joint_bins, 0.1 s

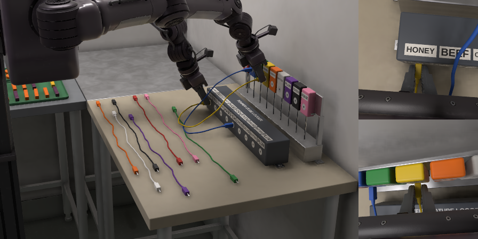R joints 92 -14 -126 28 -47 17 -29, 731 50 165, 45 16 -88, -1 -98 -18, 11. L joints 88 37 -119 86 -41 -19 -45, 604 203 43, 45 0 -89, -2 -100 -1, 11. Torso joints 802. Base. Camera -126 -1575 812, 31 86 -40, 94 -34 0

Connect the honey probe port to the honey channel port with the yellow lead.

129 129 131 129 127 126 126 0 128 128 128 128 128 128 128 0 128 128 128 128
